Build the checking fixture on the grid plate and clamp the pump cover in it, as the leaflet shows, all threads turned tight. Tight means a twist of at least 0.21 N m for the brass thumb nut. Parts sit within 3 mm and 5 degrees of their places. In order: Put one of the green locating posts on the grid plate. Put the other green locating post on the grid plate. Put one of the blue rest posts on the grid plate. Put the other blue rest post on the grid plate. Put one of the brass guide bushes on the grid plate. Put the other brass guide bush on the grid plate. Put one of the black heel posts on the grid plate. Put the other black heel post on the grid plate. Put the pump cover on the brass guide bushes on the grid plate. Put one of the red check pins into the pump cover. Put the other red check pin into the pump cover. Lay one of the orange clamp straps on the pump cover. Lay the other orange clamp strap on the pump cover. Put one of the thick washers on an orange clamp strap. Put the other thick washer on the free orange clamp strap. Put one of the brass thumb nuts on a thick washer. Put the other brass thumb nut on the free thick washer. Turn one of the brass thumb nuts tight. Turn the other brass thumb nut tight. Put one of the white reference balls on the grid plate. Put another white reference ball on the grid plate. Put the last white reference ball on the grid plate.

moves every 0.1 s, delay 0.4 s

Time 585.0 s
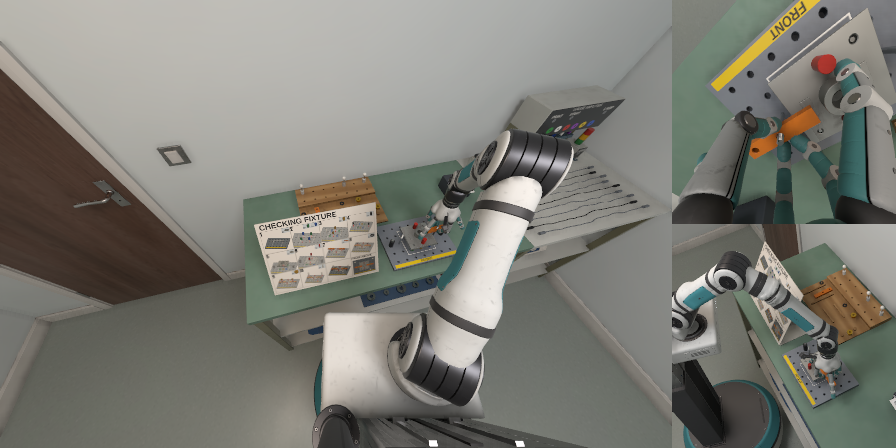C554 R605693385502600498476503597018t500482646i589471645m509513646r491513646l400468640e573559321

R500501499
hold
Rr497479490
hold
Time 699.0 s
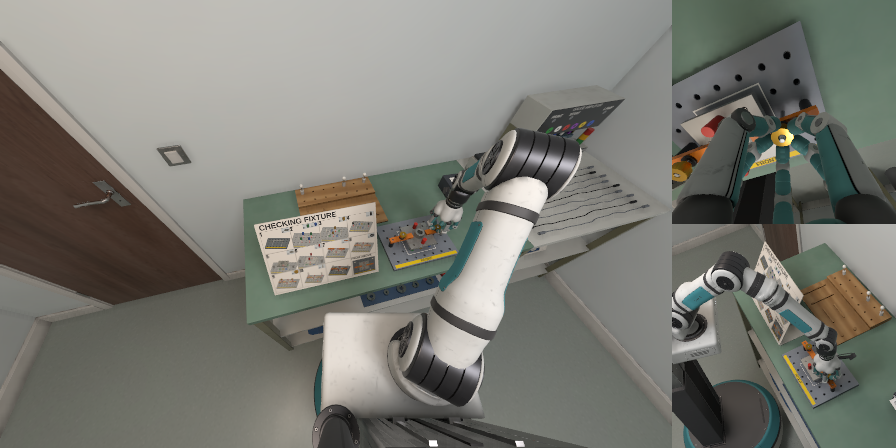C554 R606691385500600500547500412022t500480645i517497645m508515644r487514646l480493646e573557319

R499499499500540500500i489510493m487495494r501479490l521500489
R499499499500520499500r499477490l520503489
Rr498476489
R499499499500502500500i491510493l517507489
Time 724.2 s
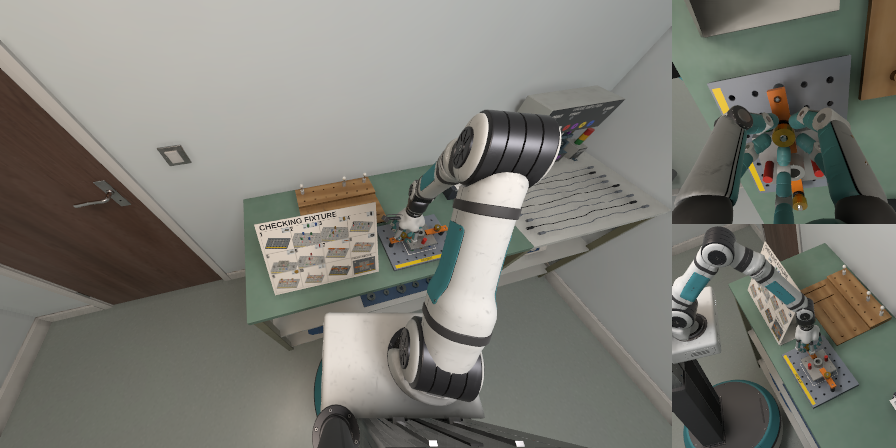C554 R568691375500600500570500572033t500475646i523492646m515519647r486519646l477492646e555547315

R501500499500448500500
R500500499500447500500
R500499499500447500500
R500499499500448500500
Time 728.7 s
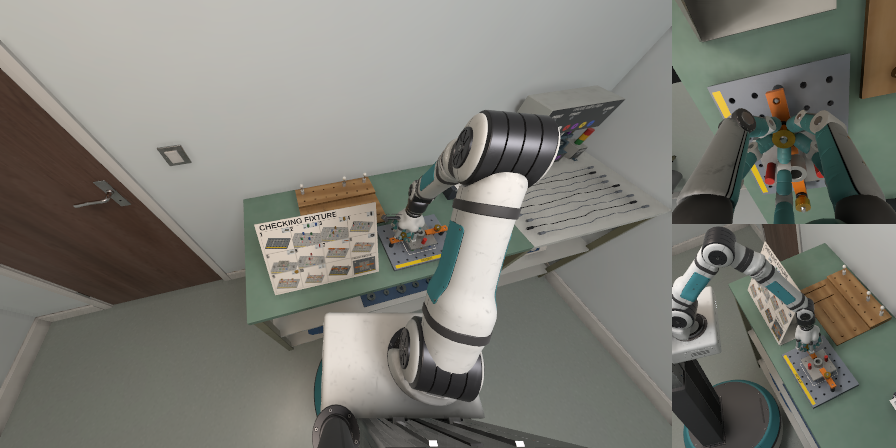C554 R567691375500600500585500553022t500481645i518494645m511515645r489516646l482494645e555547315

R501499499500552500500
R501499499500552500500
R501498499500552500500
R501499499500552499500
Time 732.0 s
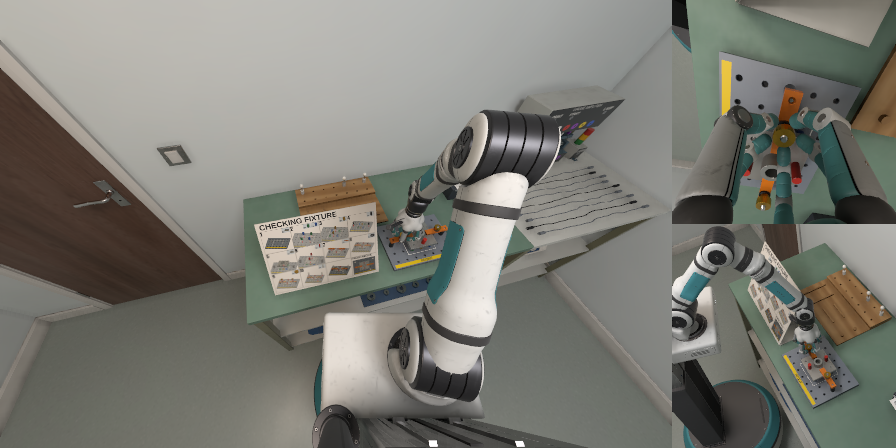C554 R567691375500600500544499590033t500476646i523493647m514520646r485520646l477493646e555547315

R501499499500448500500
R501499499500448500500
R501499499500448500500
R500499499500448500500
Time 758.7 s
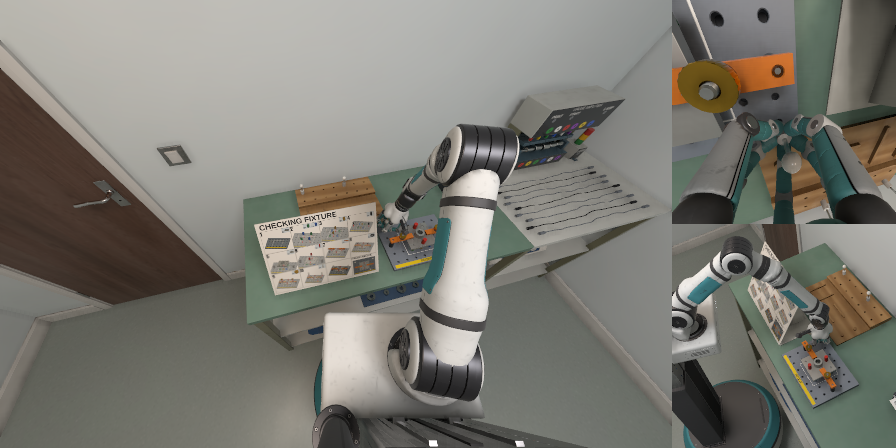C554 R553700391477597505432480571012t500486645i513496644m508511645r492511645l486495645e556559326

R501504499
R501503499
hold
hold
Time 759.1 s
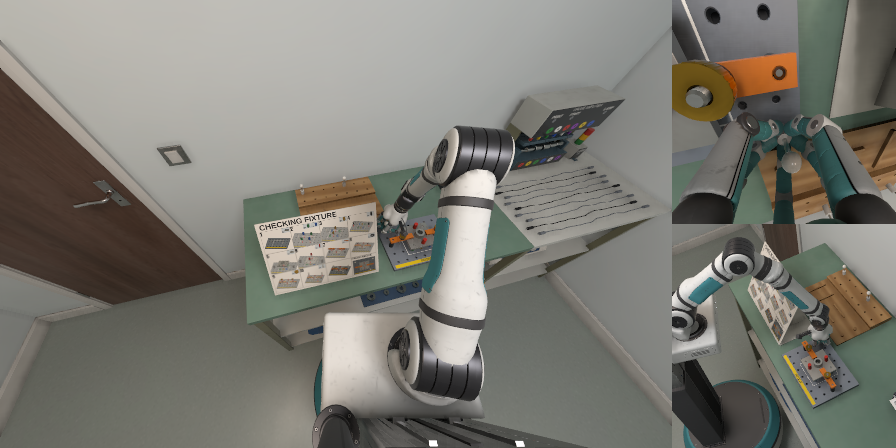C554 R553702391478597505432481571012t500486645i513496644m508511645r492511644l486495645e556560328

Ri474508480m482478479r517476478l529508477
Rt500511494i486504492m491488492r509488491l515504491
Rt500499500i499500500m500499500r500499500l501500500
Ri501500500m501500500r500501500l499500500
Rm500500499
Rt500500499i500500499m500500499r500500499l500500499
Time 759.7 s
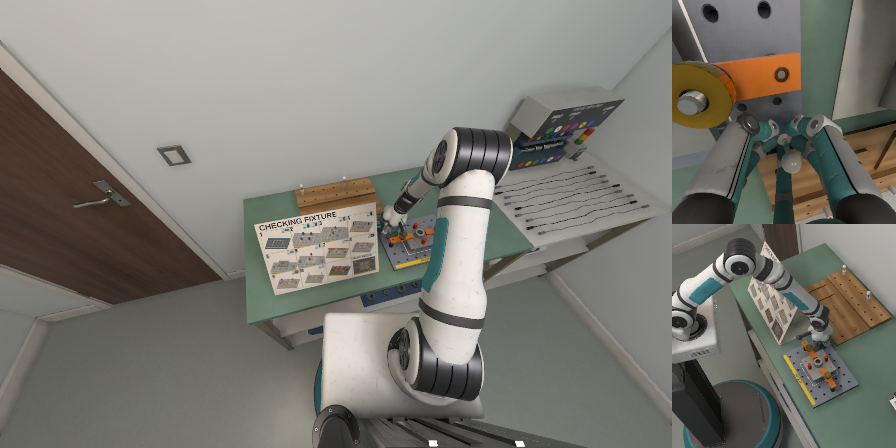C554 R553704392478597505432481571012t500486645i513496644m508511645r492511645l486495645e556561328

R500500499t500499499i501500499m500501499r500500499l499500499
Rt500497499i502499499m501502499r499502499l498499499
Rt500497500i502499500
Rt500499500m501501500r499501500
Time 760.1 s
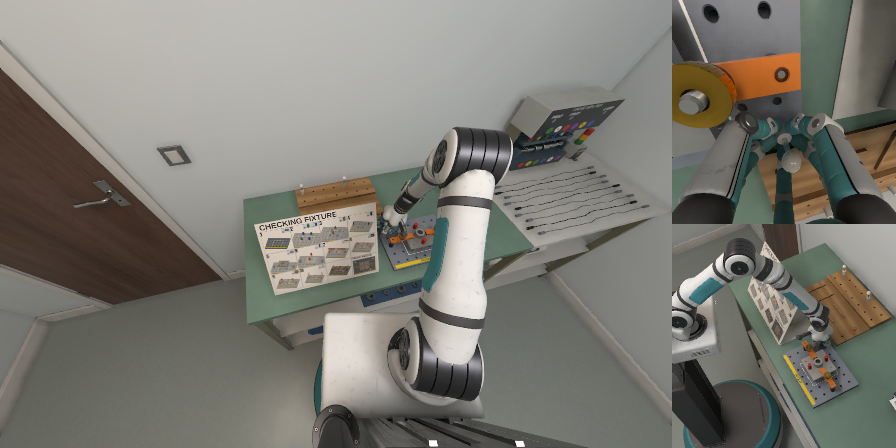C554 R553704392478597505432481571017t500483645i515495645m510513645r491513645l484495645e556561328

Rt500499501i502499501m502502501r498502501l498499501
Rt500498502i503499502m502503502r498503502l498499502
Ri504499502r498503502l497499502
R501493499t500498501m501502501
R501483499m501502501
R500471499r499501500
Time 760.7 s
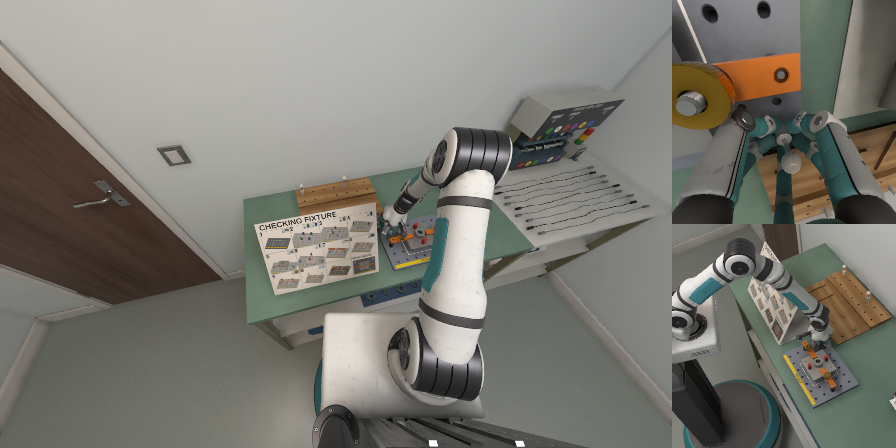C554 R553704392478597505432481571022t500480645i517494645m511515645r489515645l482494645e556561328

R500460499
R494461505501500500500
R484472514501499499500
R473483524501499499500l499500500
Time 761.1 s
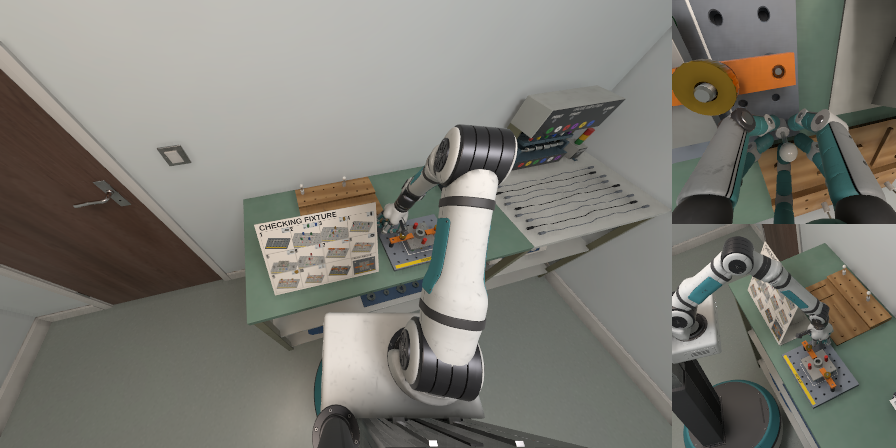C554 R553699391478597505432481571027t500478646i520493646m513517646r488517646l479493646e556559327

R466490532502498500500
R461495534503498500500
R460497533504498499500
R459498531505497499500
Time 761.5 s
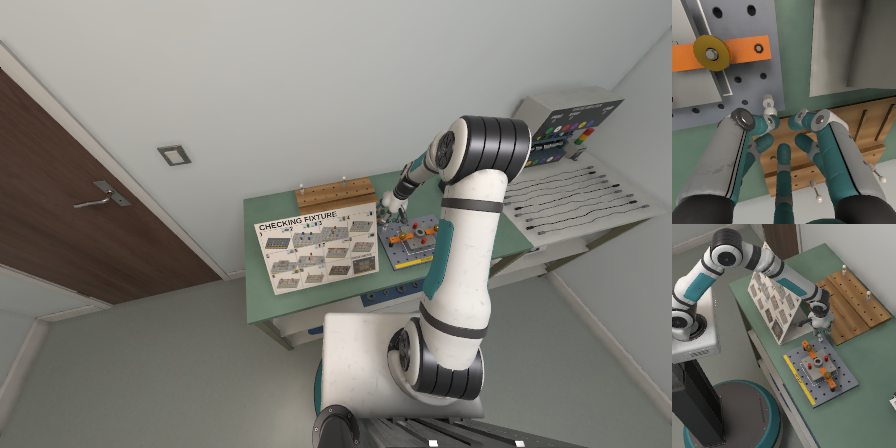C554 R548685396479598506432481570028t500478646i521493646m513518647r487518646l479493646e553552321

R458498529505496499500
R456499527505496499500
R455499526506496499500
R454499524507496499500
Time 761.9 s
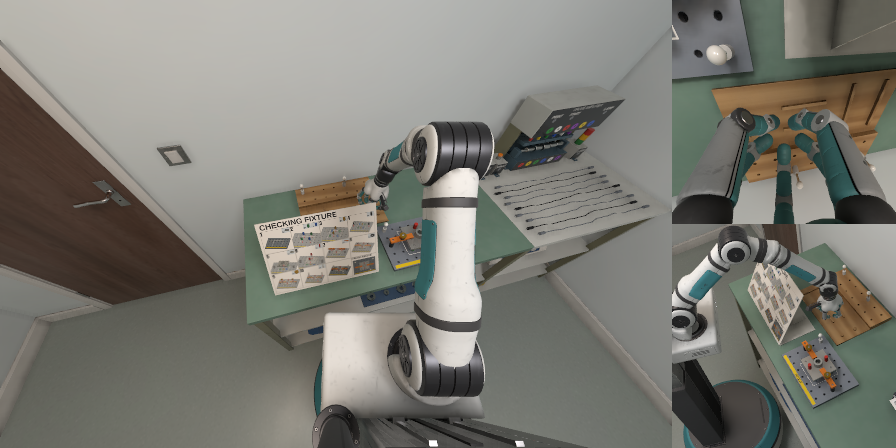C554 R531683411480598509429479567029t500478646i521493646m513518647r487518646l479493646e545556326

R453498521507496498500
R452498519507495498500
R451499518507495498500
R452499518506496498500
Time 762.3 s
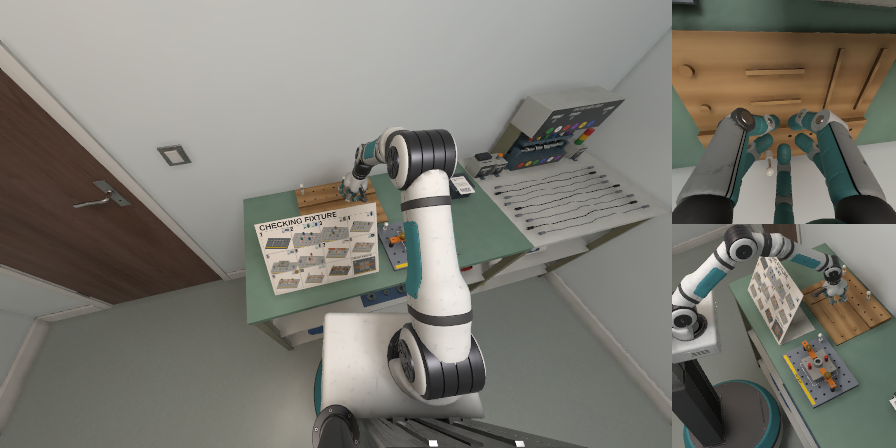C554 R511683424481597515424476561029t500478646i521493646m513518647r487518646l479493646e536563330

R452498518506496498500
R452498519505496498500
R452499520504497498500
R457501520504498499500
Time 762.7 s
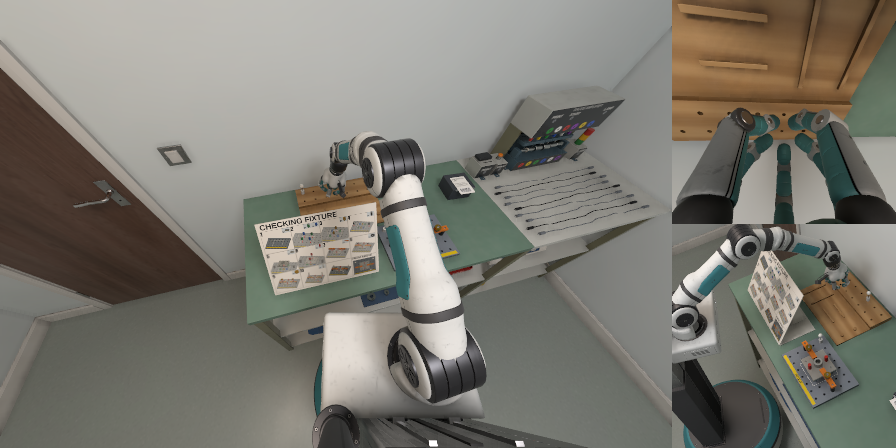C554 R490683433483596523419473553029t500478646i521493646m513518647r487518646l479493646e525570333

R463503518503498500500
R471504515503498500500
R480506509
R489506505
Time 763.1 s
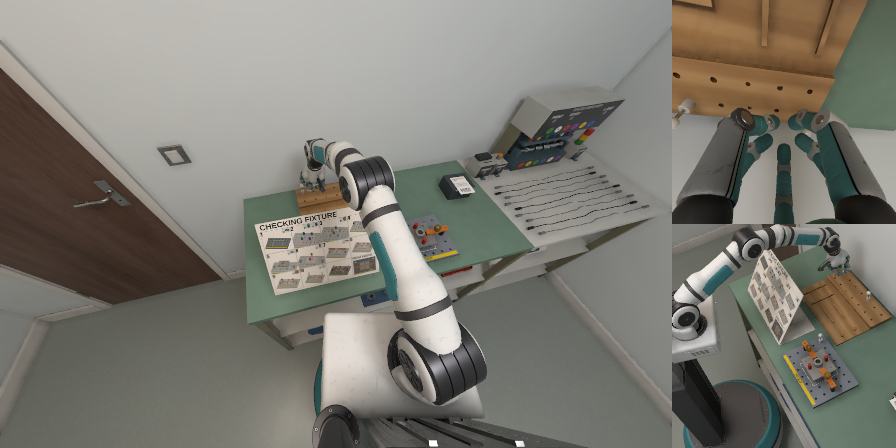C554 R469683442486595528416473547029t500478646i521493646m513518647r487518646l479493646e515582336

R496503501501500500500
hold
hold
hold
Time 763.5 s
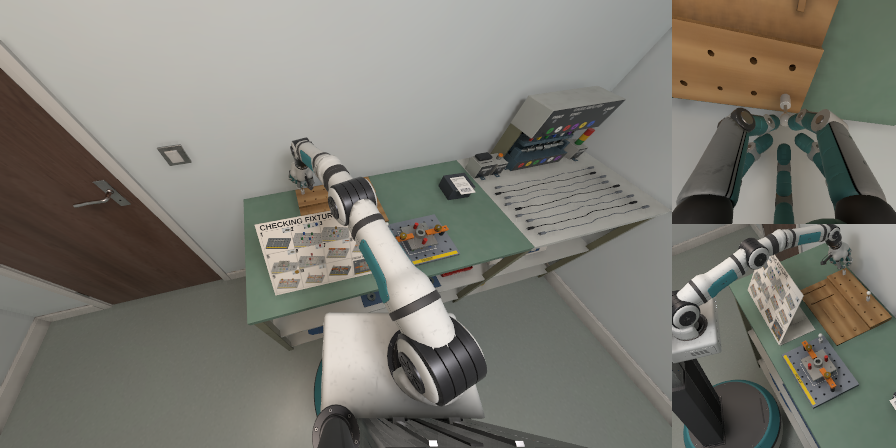C554 R457686448486594531415473545029t500478646i521493646m513518647r487518646l479493646e508599339

R502509499t500501500i499500500m499499500r501499500l501500500
R503519500i500500501m500499500
R503523499
R502520499
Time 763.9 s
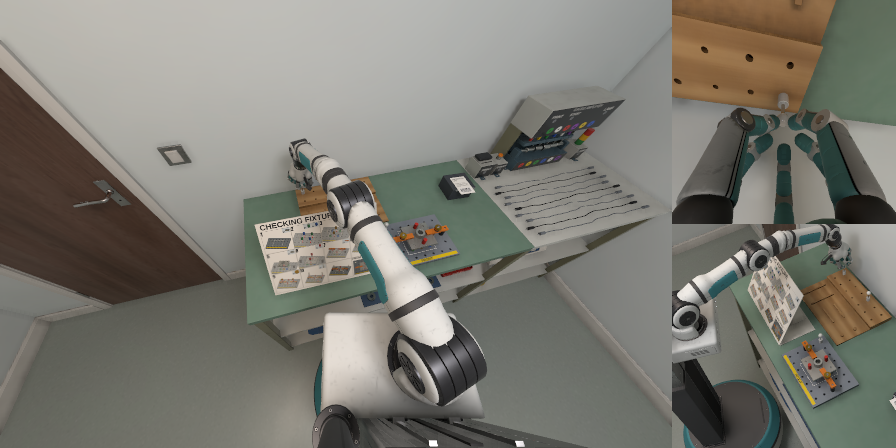C554 R456687449486594531415472544029t500478646i521493646m513518647r487518646l479493646e507602339

R501517498
R501514498i500500499
R501511498
R501508498
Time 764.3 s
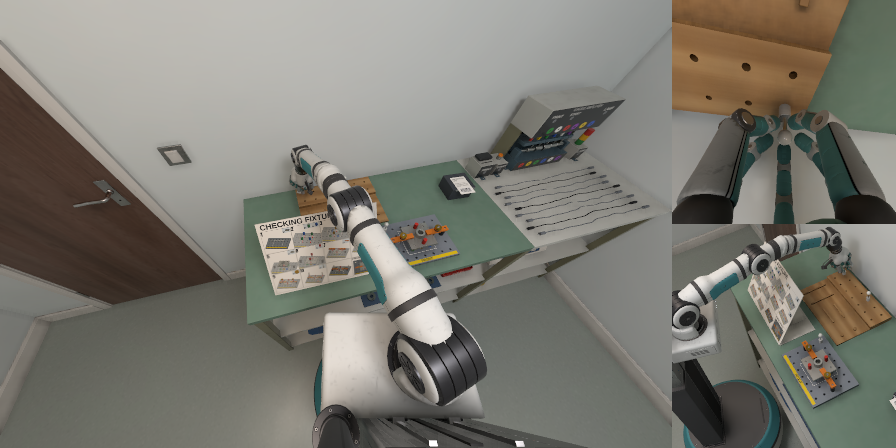C554 R457695449486594531415473544027t500479646i521493647m513517647r488517646l479493646e507608339

R501504498
hold
hold
hold
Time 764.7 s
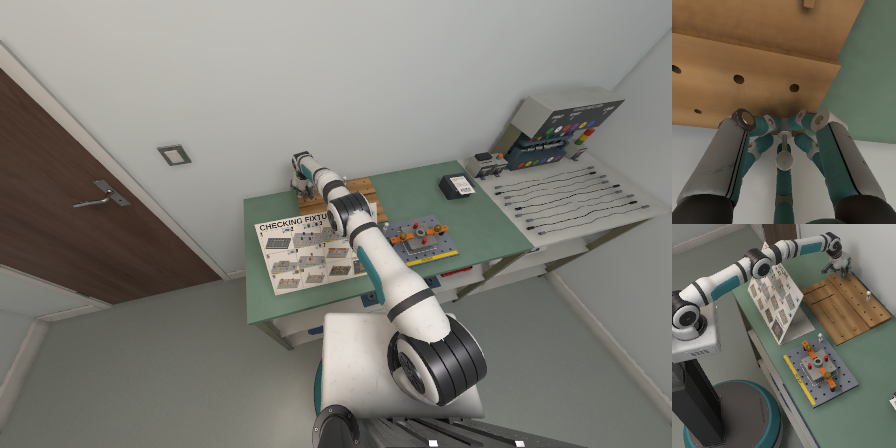C554 R457701449486594531415472544027t500479646i520493646m513517647r488517646l479493646e507614340

hold
Rt500501500i499500500m499499500r501499500l501500500
Rt500505500i496501500m497496500r503496500l504501500
hold
Rt500504500i496502500m497496500r503496500l504502500
Rt500501500i499501500m498498499r501499500l501501500
Rt500507496i491503495m493492494r506492494l509503495
Rt500513492i483505489m489485488r511484488l517505489
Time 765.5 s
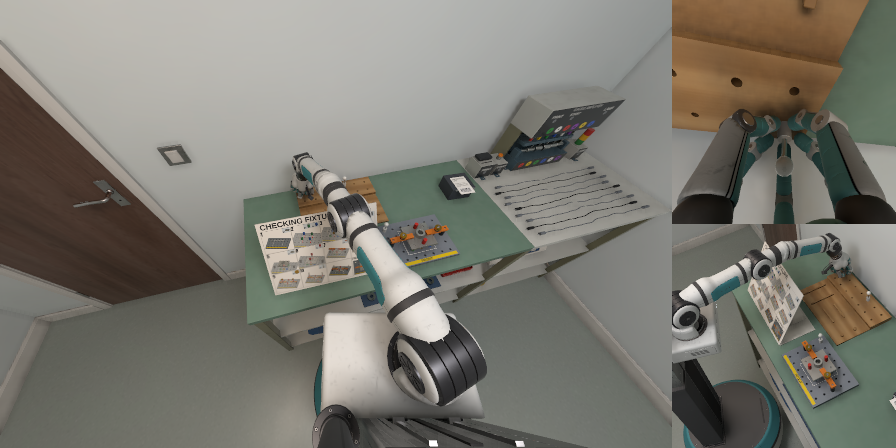C554 R457702449486594531415472544026t500479646i520493646m513517647r488517646l480493646e507615340

Rt500515491i481506488m488484487r512483487l519506488
R502496499t500515490i481506487m487483486r513483486l519506487
R502488499t500517489i479507485m486482485r513482485l520507486
R504480498
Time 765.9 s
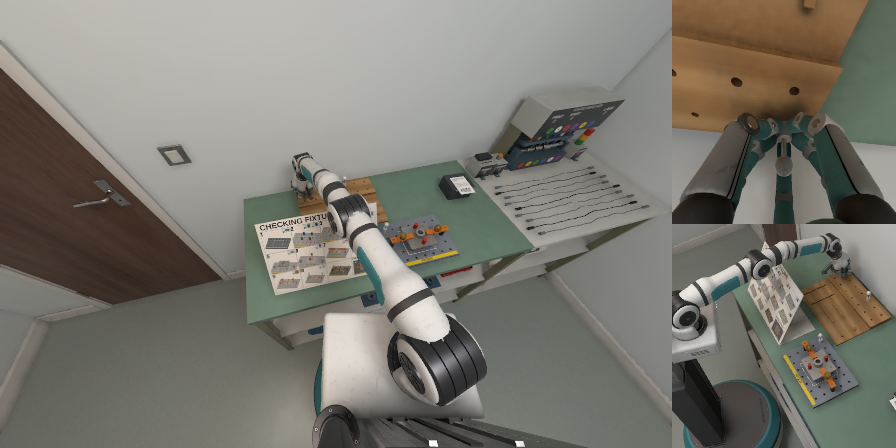C554 R457702449486594531415472544016t500484646i516495646m509512646r491513646l485495646e507615340

R516477495500503501500t500518489i477507484m485480483r514480483l522508484
R530481490498506501500t500519488i476508483m484479482r515479482l523508483
R542487487498508501500t500520487i475508481m484478481r516478481l525508482
R550494485497510500500t500521486i473509480m483477479r517477479l526509480
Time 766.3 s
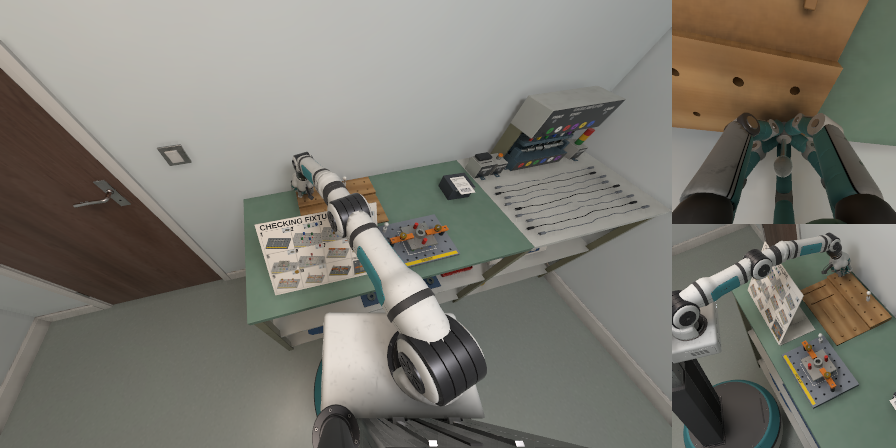C554 R457701449486594531415473544012t500486645i514495644m509511645r492511645l487496644e507614340

R552498485497511500500t500522484i472509478m482475477r518475477l527509478
R552499485497511500500
R552500485497511500500
R552499485497512500500
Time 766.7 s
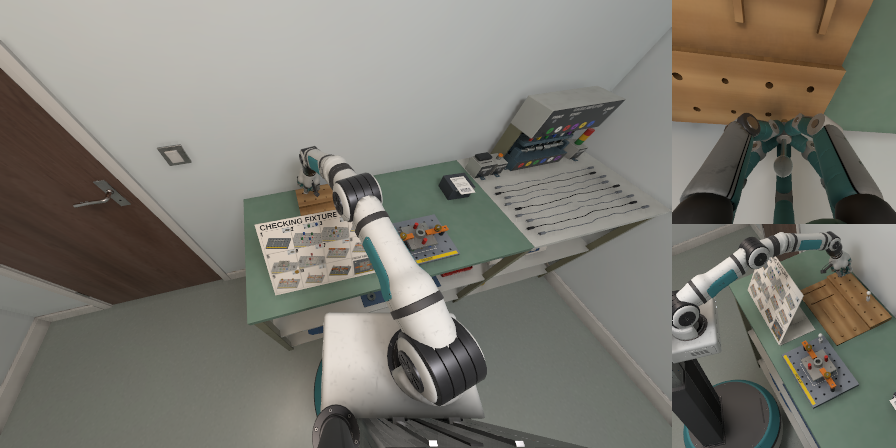C554 R468693446487594531419472551012t500486645i514496644m508511645r492511645l487496644e512594339

R552499486497513500500
R551499486498513500500
R551500485498513500500
R552500485498513500500
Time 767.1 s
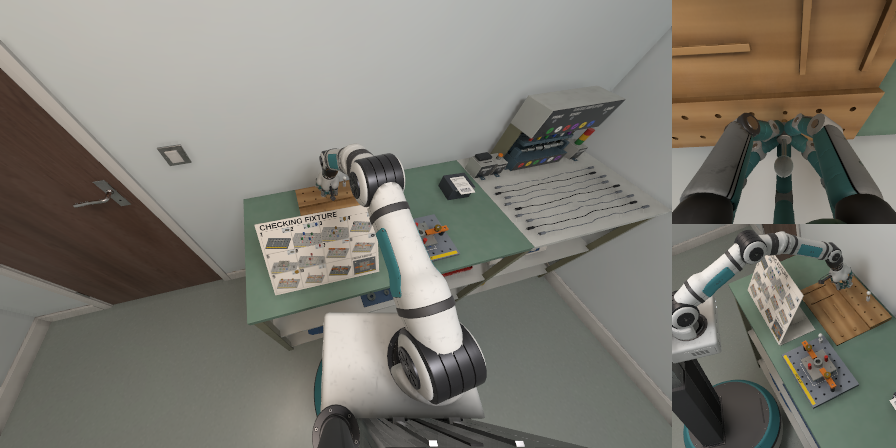C554 R491693439492595529429474565012t500486645i514496644m508511645r492511644l487496644e521580337

R552500486498514500500
R552499486498514499500
R552500485498514499500
R551499486498514500500
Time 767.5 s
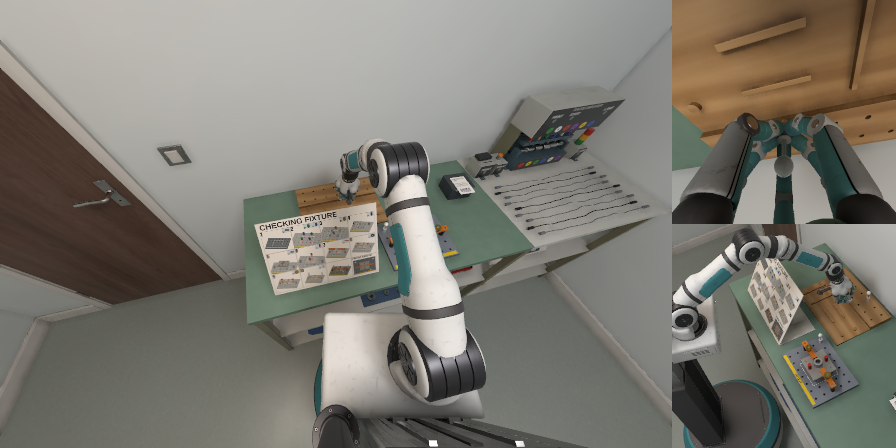C554 R513694433496596527443476579012t500486645i514496644m508511645r492511644l487496644e530572336

R551500486498514500500
R552500486499513499500
R552500485499513499500
R551500485499514499500
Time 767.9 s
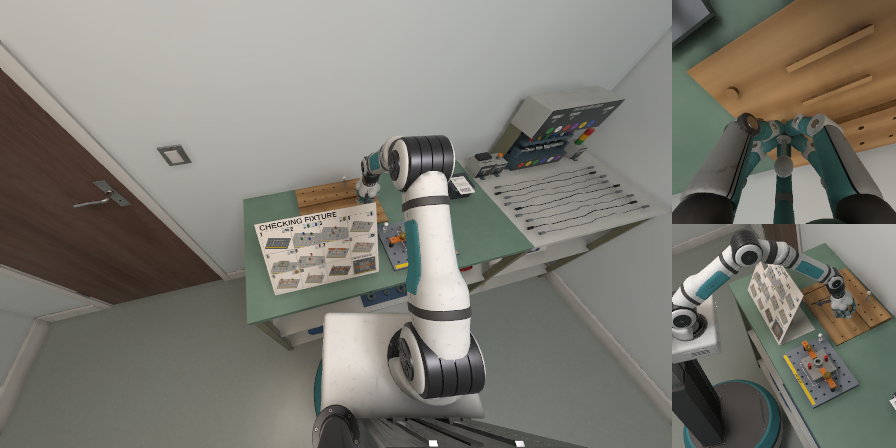C554 R536694427502597524461479589012t500486645i514496644m508511645r492511644l487496644e539567334

R551500485500513499500
R552499486500512499500
R552499486500512499500
R551500486500512498500
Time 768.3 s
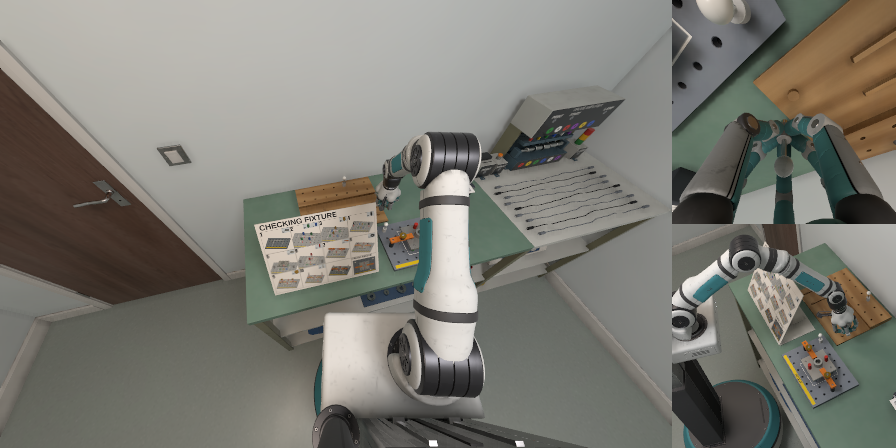C554 R558695421507597521480481596012t500486645i514496644m508511645r492511644l487496644e549565332

R551500485500512498500
R550501485500511499500
R547502487500509499500
R541505489500508499500
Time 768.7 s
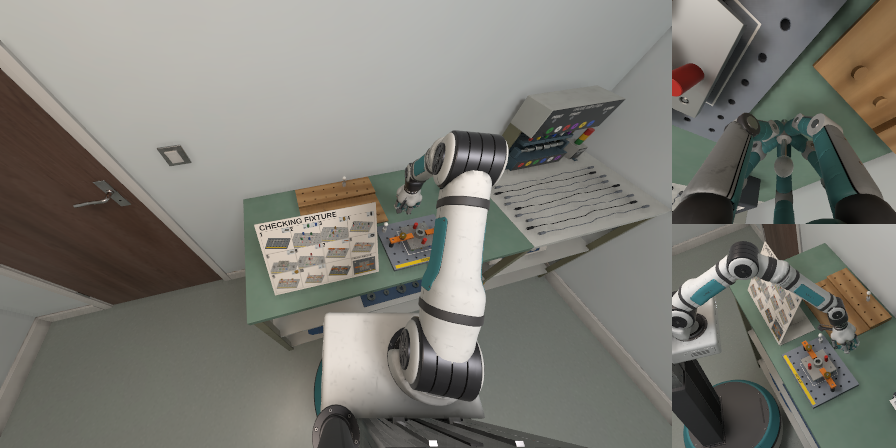C554 R580695415512597519498481598012t500486645i514496644m508511645r492511644l487496644e558564330

R528508492501506499500
R515509495501504499500
R506504497
hold
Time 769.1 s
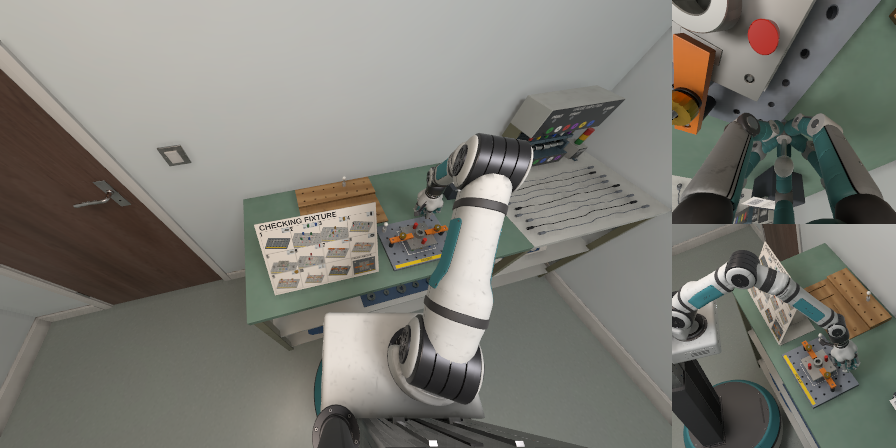C554 R602696409516597517514481597012t500486645i514496644m508511645r492511644l487496644e568565328

hold
R499499499
hold
hold
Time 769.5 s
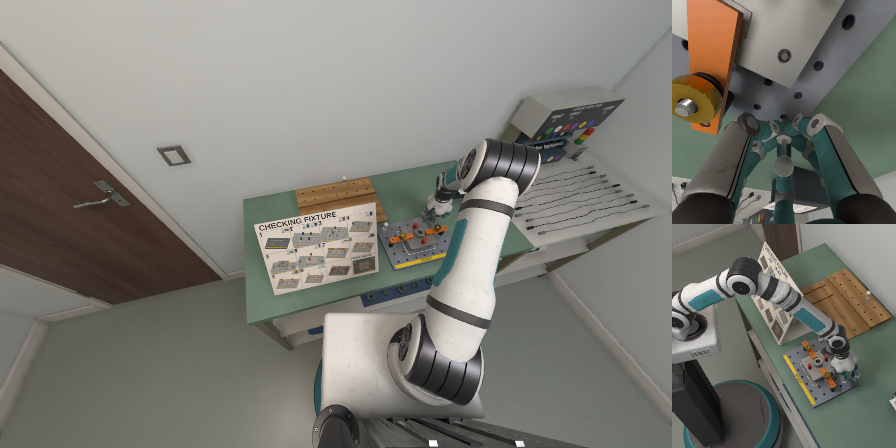C554 R610699407518597516520480596012t500486645i514496644m508511645r492511644l487496644e572567328

hold
R499500500
hold
R499499499
hold
Rt500523484i471509477m483475478r517476478
R500500499499500500500
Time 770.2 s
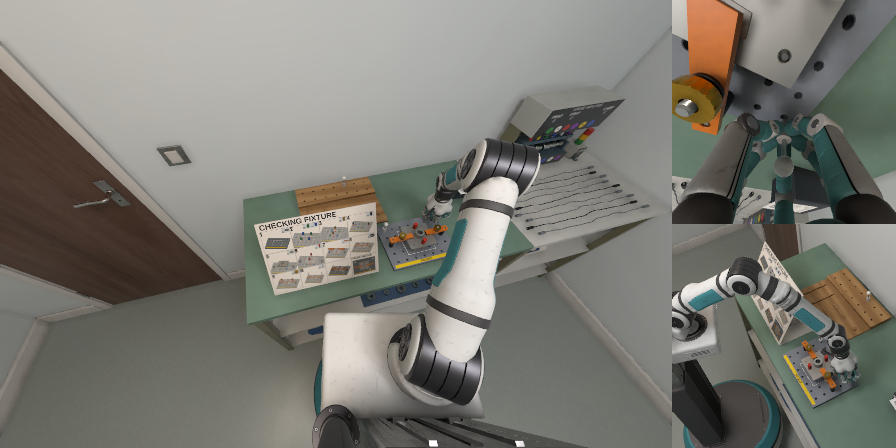C554 R610699407518597516520480596012t500486645i514496644m508511645r492511644l487496644e572567329

R501502498
R501504498499500501500
R500504498
R500504499
R500504499
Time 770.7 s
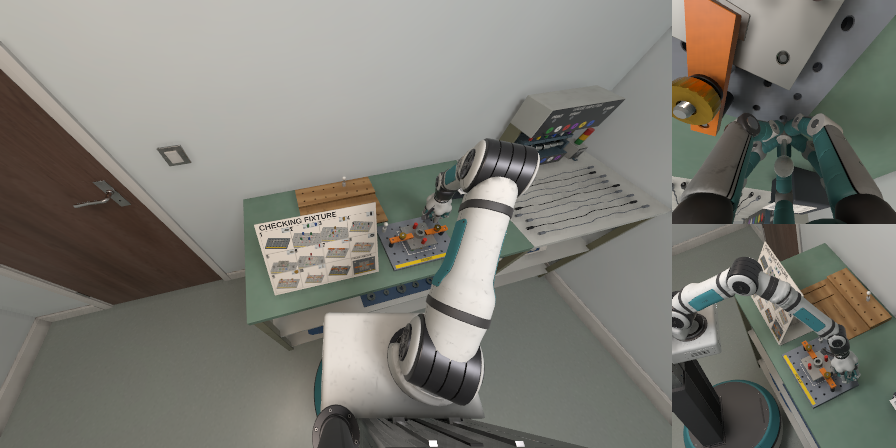C554 R610700407518597516520480596012t500486645i514496644m509511645r492511644l487496644e572568329

R500504499
R500503499
R499503499
hold
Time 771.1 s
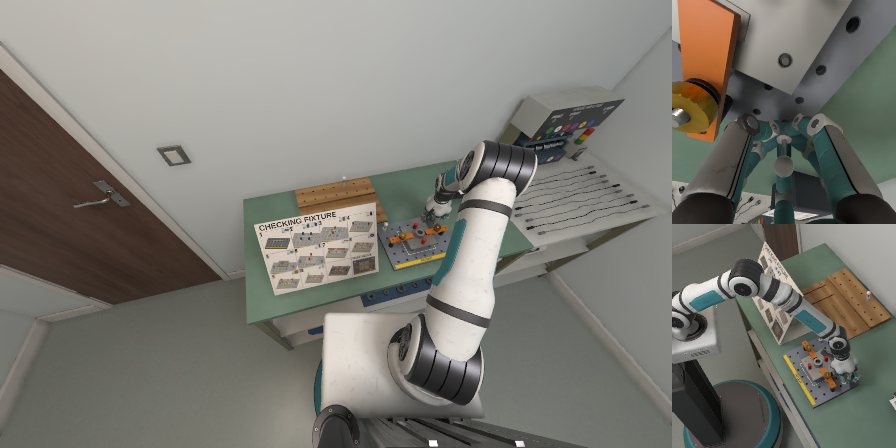C554 R610702406517597515520482596012t500486645i514496644m509511645r492511644l487496644e572569330

hold
Rt500518489i478508484m487481485r513481485l521506485
Rt500506497i492503496m495493496r505493496l508502496
Rt500499500i500499500m500499500r500500501l500500501
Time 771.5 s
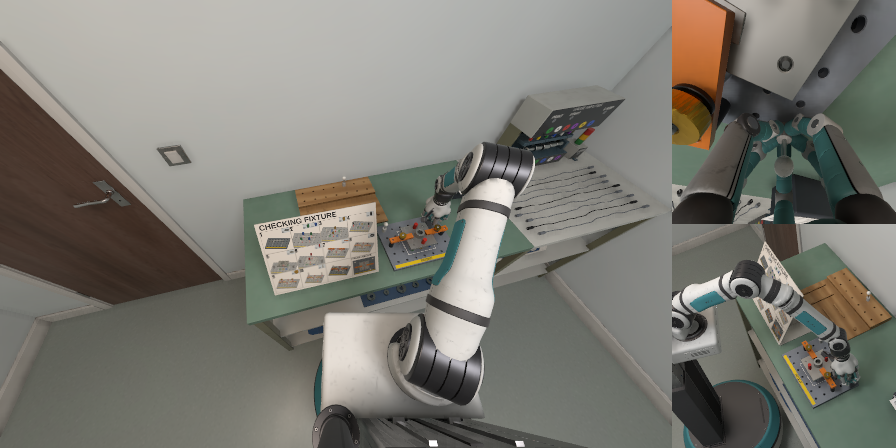C554 R610704406517597515520482596012t500486645i514496644m509511645r492511644l487496644e572570330

Rm500501500r500501500l499500500
R500500499t500500499i500500499m500500499r500500499
Rt500500499i500500499m500500499r500500499l500500499
Rt500497499i503499499m502502499r499502499l498499499
Rt500497500i503499500
Rl498499499
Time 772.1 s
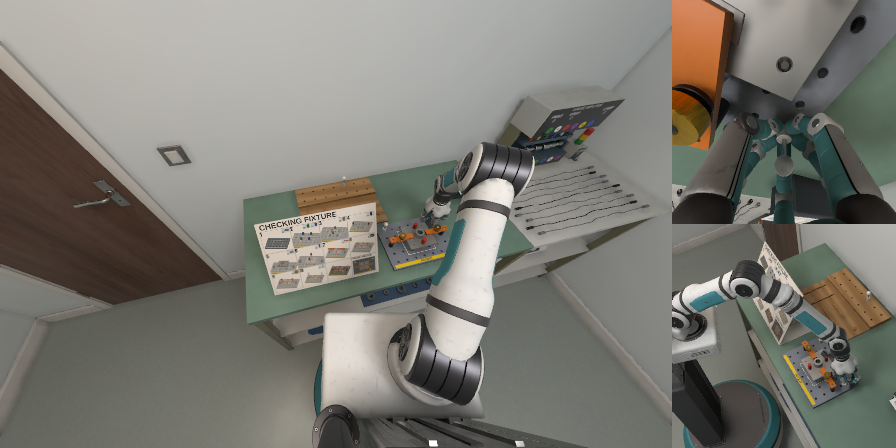C554 R610704406517597515520482596016t500484645i515495645m510513646r491513646l485495645e572570330

Rr499501500l499500500
Rt500498501i502500501m501502501r498502501l498499501
Rt500497501i502499501m502503501l497499502
R500497499i503499502m502503502r498502502
R500489499t500498501l497499502
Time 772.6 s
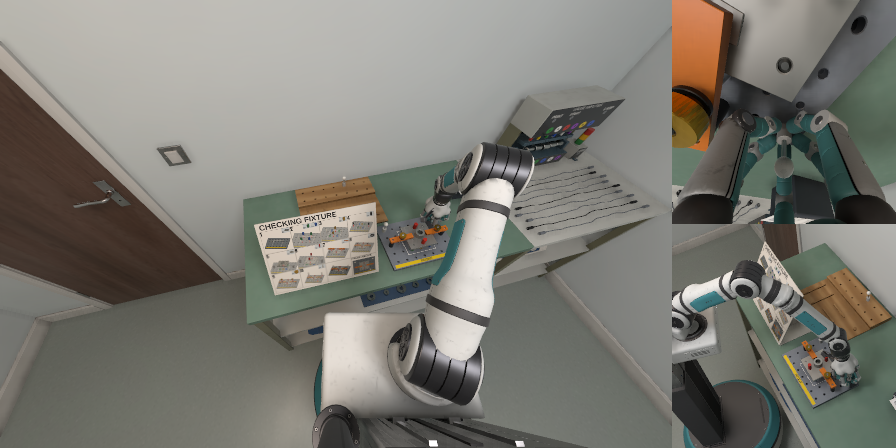C554 R610704406517597515520482596021t500481645i518494644m511515645r489515645l483495644e572571330

R500479499r499501501
R499468500500499500500
R496462501499498500500
R483468508499496500500
R470479516500493500500
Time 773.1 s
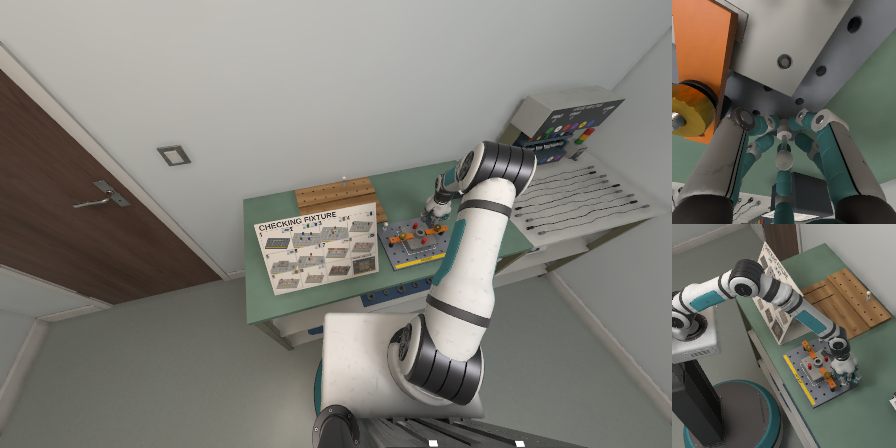C554 R610701406517597515520482596028t500478646i521493646m513518646r487518647l480493646e572569330

R460489522500490501500
R455494523500488501500
R453497524500487501500
R453497524501486501500
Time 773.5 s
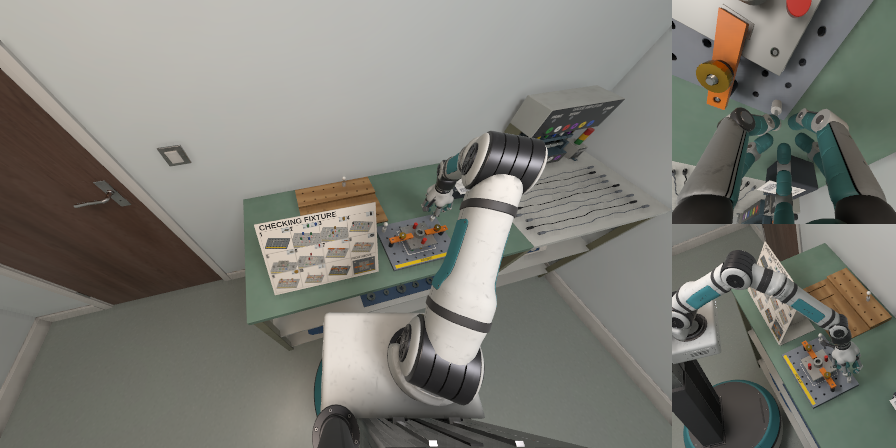C554 R605688409517597515516482597028t500478646i521493646m513518647r487518647l479493646e569562326

R453498525501486501500
R454498525501486501500
R454498524501485501500
R454498524502485500500
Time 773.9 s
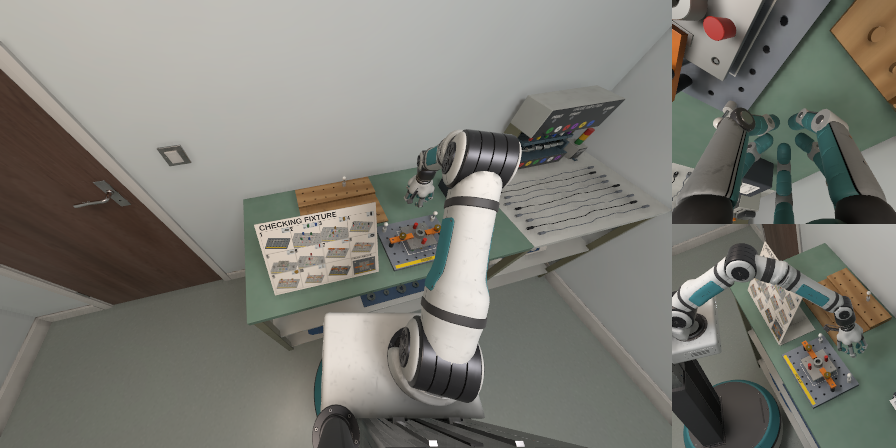C554 R586685420513598518498483598028t500478646i521493646m513518647r487518647l479493646e561563329

R454498524502485500500
R454497524502485500500
R454498524502485501500
R454498525502485501500
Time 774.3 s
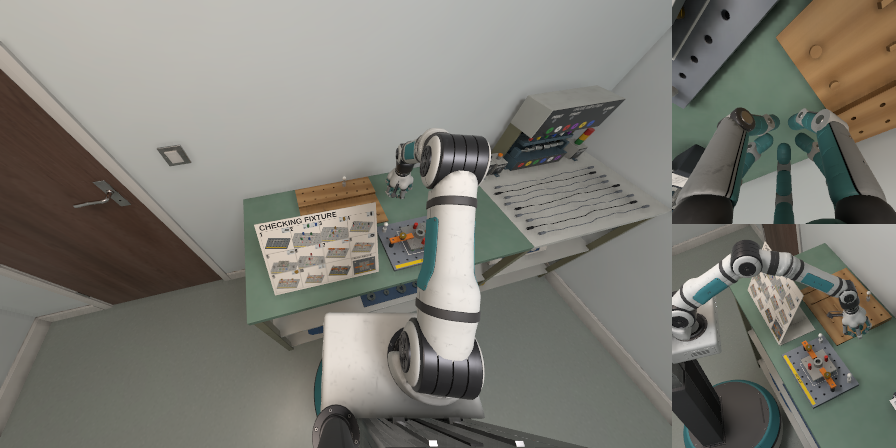C554 R568685430508598520479482596028t500478646i521493646m513518647r487518647l479493646e553567333

R454498525503485500500
R454497524503486500500
R454497524503487500500
R455498524503488500500
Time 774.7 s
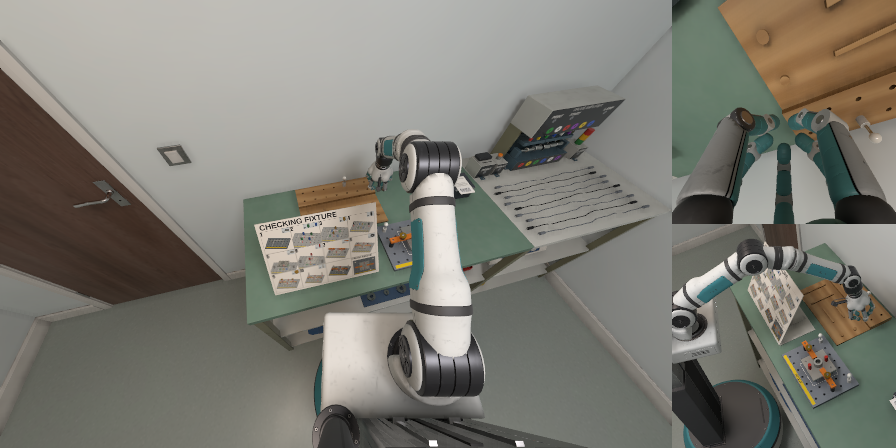C554 R547684441503597524458479588028t500478646i521493646m513518647r487518647l479493646e545573337

R458501522503489500500
R463503520502491500500
R475506513502494500500
R486508507502496500500
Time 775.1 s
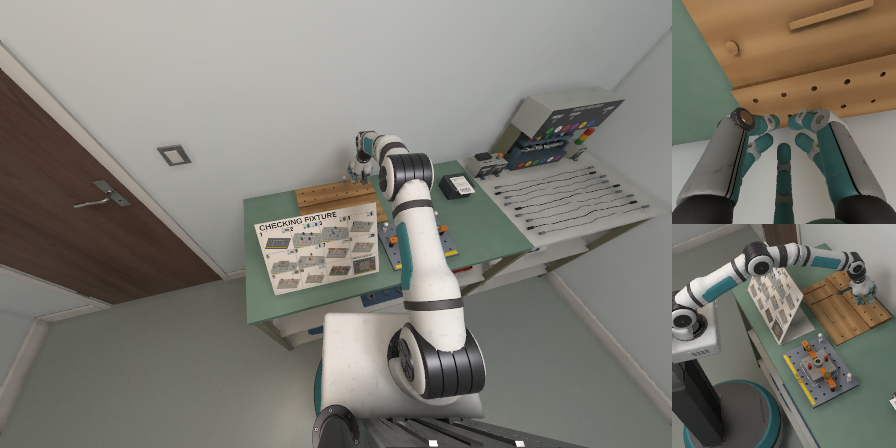C554 R526683453498596528440477577028t500478646i521493646m513518647r487518647l479493646e536583342

R496504502
hold
R501498499
hold
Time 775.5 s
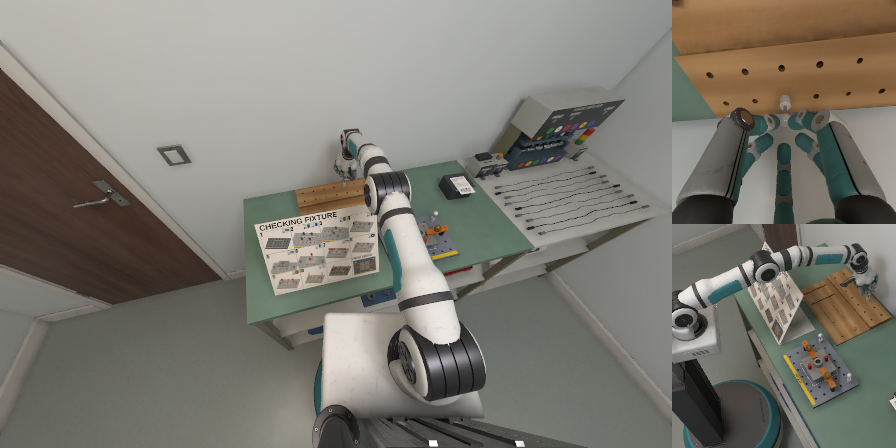C554 R510686462495595530430476567028t500478646i521493646m513518647r487518647l479493646e530599345

hold
hold
hold
R502498498
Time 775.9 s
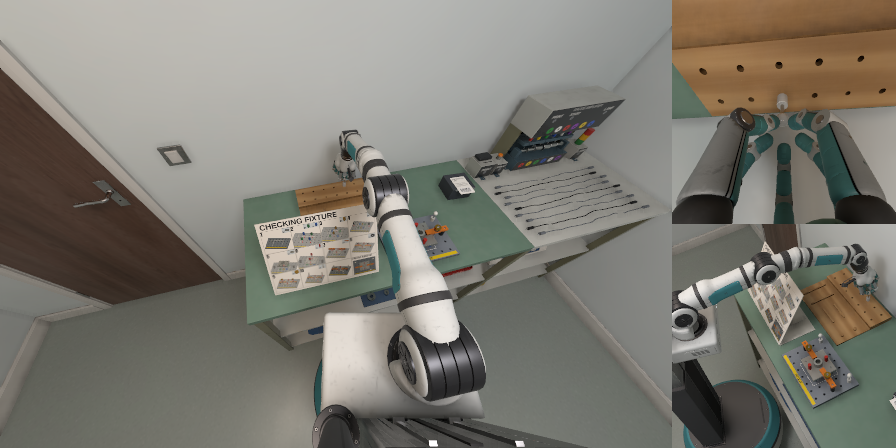C554 R509687463495595530429475566028t500478646i521493646m513518647r487518647l479493646e529602346

R503498498
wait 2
R501499498
hold
R501504498t500501500i499500500m499500500l501500500
